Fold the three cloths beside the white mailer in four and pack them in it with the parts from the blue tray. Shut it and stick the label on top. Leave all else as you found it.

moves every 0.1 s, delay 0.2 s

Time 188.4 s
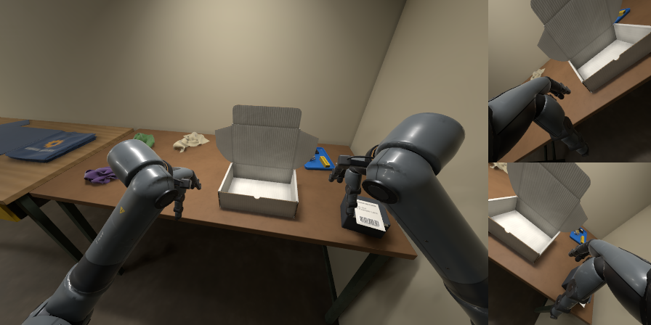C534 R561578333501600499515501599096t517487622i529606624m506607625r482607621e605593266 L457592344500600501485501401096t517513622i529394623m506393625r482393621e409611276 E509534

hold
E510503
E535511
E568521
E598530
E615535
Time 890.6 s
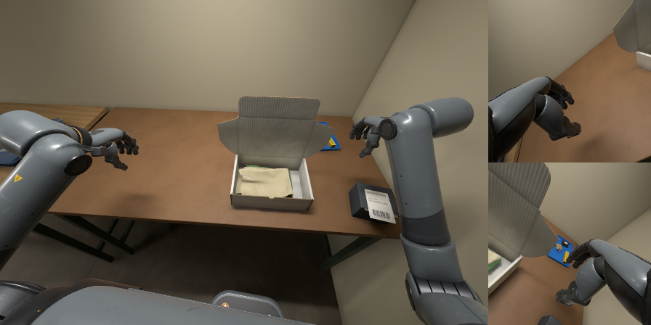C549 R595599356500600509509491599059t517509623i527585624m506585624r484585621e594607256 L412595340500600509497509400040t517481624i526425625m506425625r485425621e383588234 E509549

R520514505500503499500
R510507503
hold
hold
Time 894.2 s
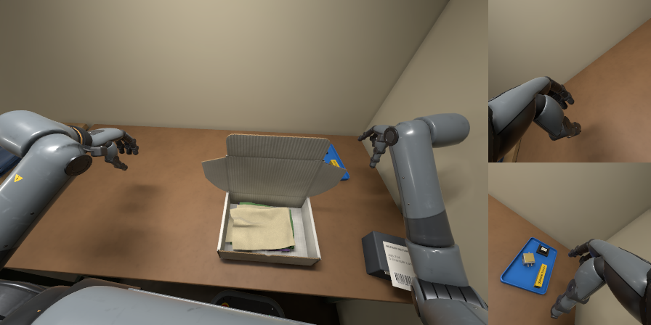C549 R605607359502600508515492599070t516488622i529605624m506544575r487540567e595607255 L412595340500600509497509400040t517481624i526425625m506425625r485425621e382588234 E509549

R500499500e528482487
Re528479487
Re526477488
Re525475489
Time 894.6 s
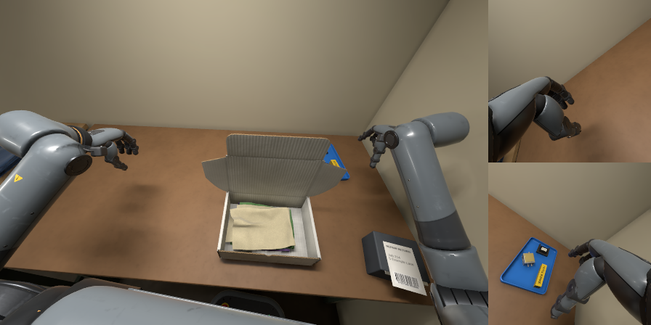C549 R605607359502600508515492599070t516487622i529605624m506544575r487540567e606600251 L412594340500600509497509400040t517481624i526425625m506425625r485425621e382588234 E509549

Re523474490
hold
Re505493497
hold
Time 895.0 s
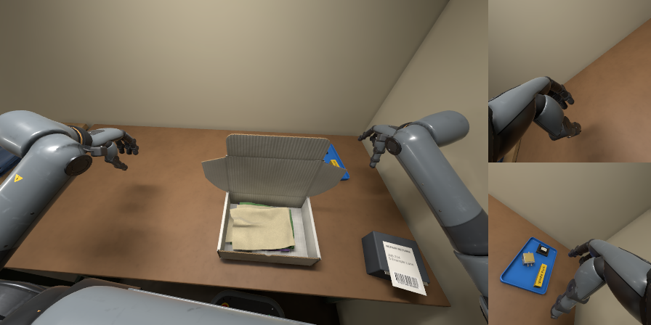C549 R606607359502600508515492599070t516487622i529605624m506544575r487540567e614590247 L412595340500600509497509400040t517481624i526425625m506425625r485425621e383588234 E509549

hold
hold
R499502501501496499500t501502501i500498501
R499505503501492498500t500507502i499493501
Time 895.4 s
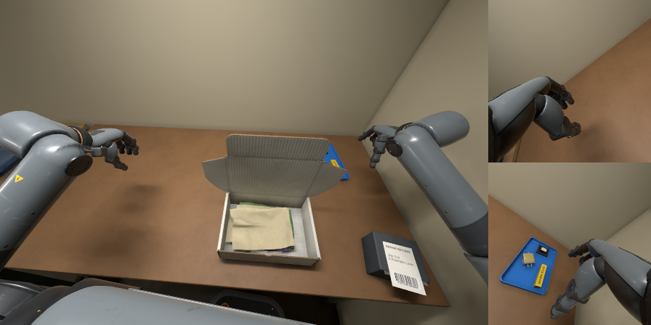C549 R605607359502600508515492599070t516487622i529605624m506544575r487540567e615590247 L412595340500600509497509400040t517481624i526425625m506425625r485425621e383588234 E509549

R499509504501489497500t500511502i499489501
R498511506502486496500t500510501i499487500
R498512506502484496500t500512500i499489500
R498512506502483496500t500509500i499489500
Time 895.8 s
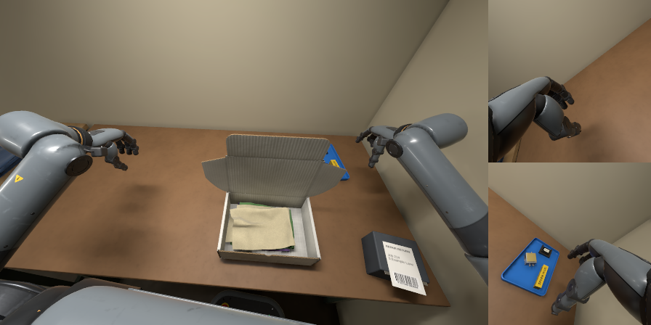C549 R605610361504599510502490599057t517496624i528595625m506544575r487540567e615590246 L412595340500600509497509400040t517481624i526425625m506425625r485425621e383588234 E509549

R498512506503483496500t500510500i499488500
R497512505503483496500t500510500i499489500
R498513505502484496500t500509500i500495500
R498512506502484496500t500508500i500496500
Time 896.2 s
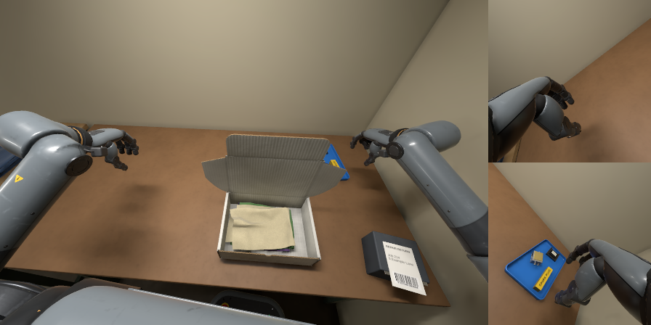C549 R604616364507599515472487595034t517510624i526578625m506544575r487540567e616589247 L412595340500600509497509400040t517481624i526425625m506425625r485425621e383588234 E509549

R497512506502483496500t500498500i500496500
R497512506502483496500t500503499i499490498m500500498r500500498
R498512506502484496500t500501500i500500499m500500501r500500499
R498512506502484496500t500503500i500499500m500500501
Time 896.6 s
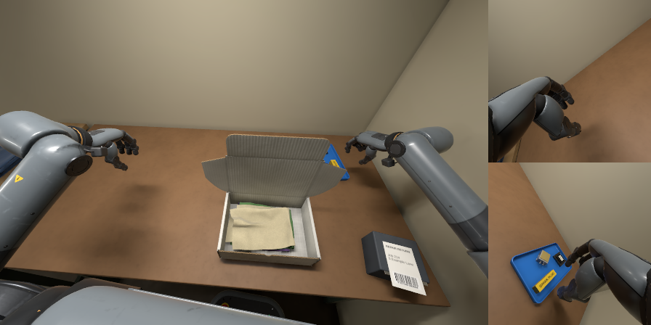C549 R603621366508598519452487587027t517514624i526573625m506544575r487540567e616587249 L412595340500600509497509400040t517481624i526425625m506425625r485425621e383588234 E509549

R498513506502484496500t500502500i501505501r500500501
R498512506502484496500
R498513505502483496500
R498512505502483496500
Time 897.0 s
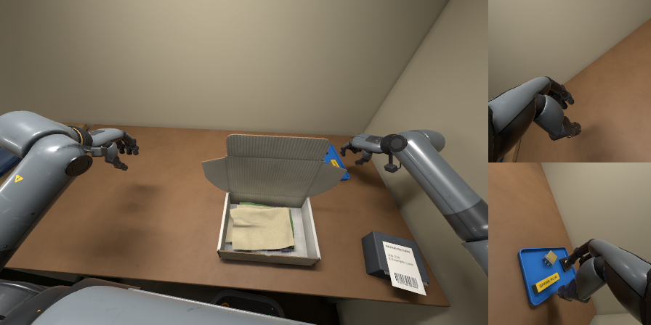C549 R602626369509597524432488572024t517518624i526573625m506544575r487540566e614587254 L412595340500600509497509400040t517481624i526425625m506425625r485425621e383588234 E509549

R497512506502484496500
R498512506502484495500
R498513506502483495500
R498512506502484496500
